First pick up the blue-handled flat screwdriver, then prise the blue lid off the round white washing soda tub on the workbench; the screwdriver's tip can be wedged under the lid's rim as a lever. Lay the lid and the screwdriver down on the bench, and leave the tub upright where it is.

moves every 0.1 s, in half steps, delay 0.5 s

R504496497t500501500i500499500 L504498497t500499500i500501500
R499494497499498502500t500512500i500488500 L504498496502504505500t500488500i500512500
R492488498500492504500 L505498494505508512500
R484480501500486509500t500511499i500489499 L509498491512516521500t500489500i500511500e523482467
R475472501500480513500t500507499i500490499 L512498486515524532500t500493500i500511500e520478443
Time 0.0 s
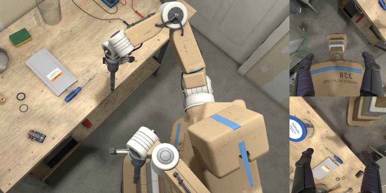C567 R507795390500600500505500400126t500426646i500574647e557708407 L527748290500600500495500600126t500575646i500426647e574685240

R468466502498478517500t500506500i500489500 L510498480515528541500t500494500i500511500e515480425
R466464501498476517500t500505500i500488500 L506496479516530544500t500495500i500511500e511486420
R465466503498474517500t500506500i500488500 L499498484516530544500t500494500i500511500e503492423
R465468503498474517500t500507500i500488500 L491498487519530543500t500493500i500511500e493498425
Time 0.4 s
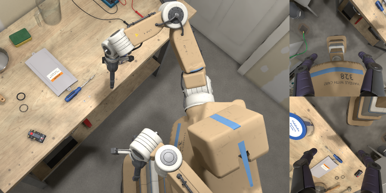C567 R504793391496600499512500401105t500439646i500560647e557708407 L528748290490599506503494600106t500561646i500439647e578683237

R464466504497474519500t500508500i500488500 L482498491519530543500t500492500i500511500e478506428
R465466503498476517500t500508500i500488500 L474496494517530542500t500492500i500511500e463516435
R465466503498476517500t500508500i500488500 L466494496517530542500t500492500i500512500e450524439
R465466503498474517500t500508500i500489500 L458494499519530543500t500492500i500510500e436534441
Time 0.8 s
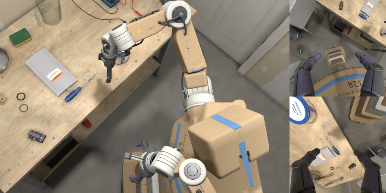C567 R496786391485599496530501405083t500446646i500546647e559707407 L527748287463590523528488595085t500554646i500453647e580679220

R465466503497474519500t500508500i500495500 L449494503518530545500t500493500i500505500e429542444
R465466503497474519500t500511500i500495500 L439492505520532546500t500489500i500504500e429550446
R467466503498476517500t500512500 L431490508519532543500t500499499i500503499
R467466503498476517500t500501500 L425490511519532543500t500490498i500518496
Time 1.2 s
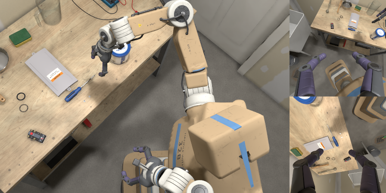C567 R488780392474596490546503411060t500456646i500532647e561706407 L520747286446572543551488585061t500544646i500466647e573682205

R465468503498476517500t500509498i500483495 L418492512519530543500t500495500i500501500
R466468501498476517500t500504500i500499500 L416492511520528541500e425608449
R472472502497480514500t500511498i500488497 L427492508518524536500t500499501e445592463
R483478503499486511500t500501501i500508502 L446490504512518529500e462570478
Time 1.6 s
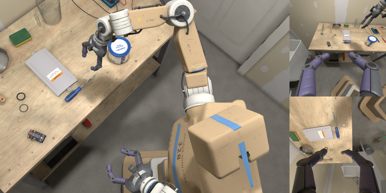C567 R481774393466593484560508420043t500467646i500527647e561706408 L509746289440550562570496572048t500535646i500470647e559692193

R493486501499492506500t500499501 L470490503509510518500i500498500
hold
hold
hold
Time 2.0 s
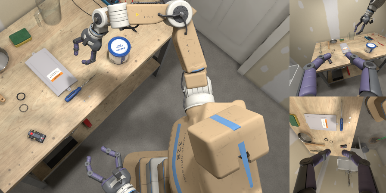C567 R473768394460588476571514431028t500474645i500519645e560707408 L492744292443526578582509557041t500530646i500473647e545711184

hold
hold
hold
R504494496 L504496496
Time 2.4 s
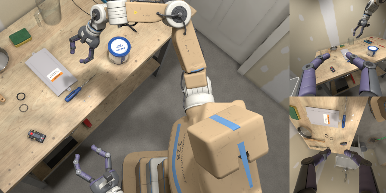C567 R472767394458587474573515433035t500474646i500525646e560707408 L488743293445519581583513554042t500530646i500471647e542716182

R507494495
hold
R504496497
L504496497
hold
R504502497 L504502497
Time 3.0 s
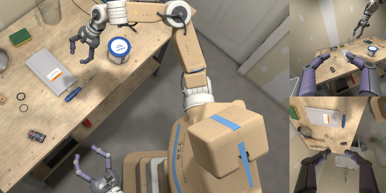C567 R472767394458587474573515433035t500474646i500526646e560707408 L488743292445519581583513554042t500530646i500471647e542716182

R504510497e496510496 L504510497e491530496
R504520497e496520494 L504520497e487550494
R504528497e496530494 L502530496e489562495
R502534496e496536494 L501538498e488564496
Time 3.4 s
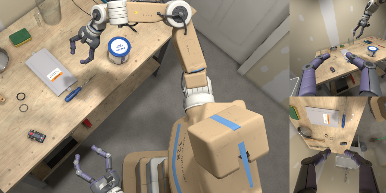C567 R472767394458587474573515433035t500474646i500526646e560707408 L488743292445519581583513554042t500530646i500471647e542716182

R504546497e496542496 L503548499e488572496
R504554497e496546500 L504554497e487576495
R504550497e496546500 L504550497e488570496
R503540499e495542497 L504542497e492560498
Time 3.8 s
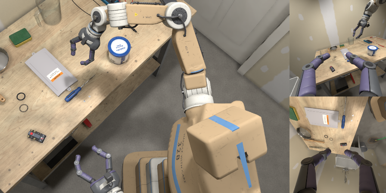C567 R472771394458587474573515433035t500474646i500526646e560710407 L488747292445518581583513554042t500530646i500471647e540724181

R504538497e496540496 L504540497e494556499
R504538497e495540497 L504540497e494556499
R504538497e495542497 L503538499e494554499
R503540499e495544497 L503542499e493556501
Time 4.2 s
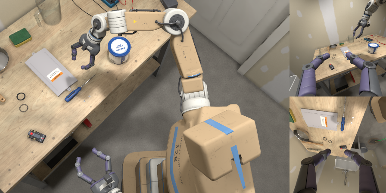C567 R472783393458587474573515433035t500474646i500526646e560719407 L488759292445518581583513554042t500530646i500471647e538739180

R503540499e494542495 L503538499e494556499
R504540497e493542496 L504540497e494558499
R502538496e495542497 L502538496e494554499
R504540497e495542497 L502542496e494554499
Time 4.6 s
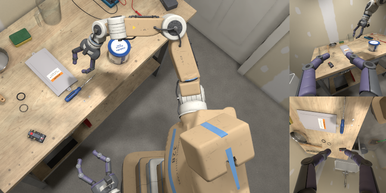C567 R472791393458587474573515433035t500474646i500526646e561728407 L488767292445519581583513554042t500530646i500471647e537750179

R504542497e495544497 L504544497e494556499
R504544497e494546499 L504544497e493560501
R503540499e493544496 L503538499e493556501
R503540499e493544496 L501542498e493558501
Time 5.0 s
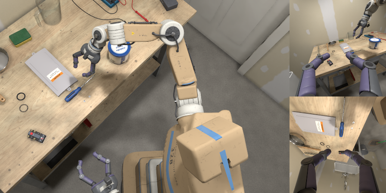C567 R472801393458587474573515433035t500474646i500526646e561737407 L488777292445518581583513554042t500530646i500471647e536761179

R502538496e493544496 L503540499e493556501
R502542496e494544499 L504542497e493558501
R504542497e494544499 L504542497e491558500
R503540499e495542497 L504540497e493556501
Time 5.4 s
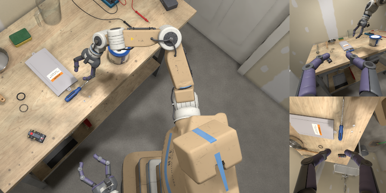C567 R472809394458587474573515433035t500474646i500526646e561746407 L488786292445519581583513554042t500530646i500471647e535773179

R503540499e495544497 L503540499e491558500
R504538497e495544497 L503540499e490560502
R504534497e495542497 L504536497e490558502
R504526497e496538494 L504528497e492550503
